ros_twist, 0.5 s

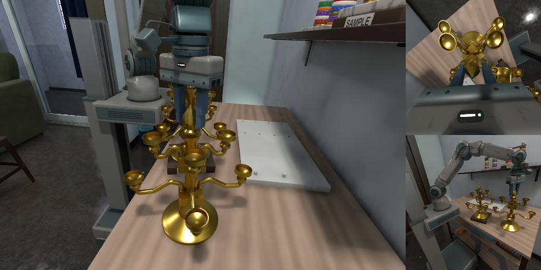R 375 -521 288, 0 1 -100, -88 47 0, 40. Base. Camera 439 -885 439, -9 89 -45, 99 12 3

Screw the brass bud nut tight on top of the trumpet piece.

twist: {linear: {x: 0.000, y: -0.002, z: 0.000}, angular: {x: 0.00, y: -0.01, z: 2.04}}
gripper: {position: 0.040}
cmd_vel: {linear: {x: 0.000, y: 0.000}, angular: {z: 0.000}}
